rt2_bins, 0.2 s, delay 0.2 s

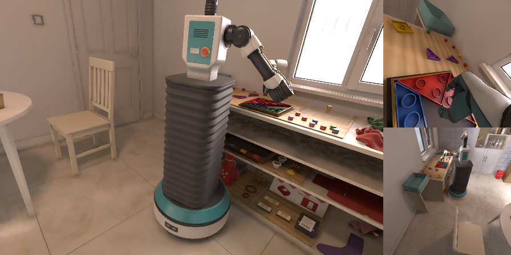R 417 -297 920, 1 2 -100, 90 44 2, 25, tips 14 19 124, 16 75 126, 6 43 74, -9 40 66, -21 39 59. Base. Camera -1063 -486 1215, 82 41 -40, 48 -88 7

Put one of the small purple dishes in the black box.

0 141 122 128 128 128 83 187 128 128 128 128 128 128 128 128 128 128 128 128 128 128 128 128 128 128
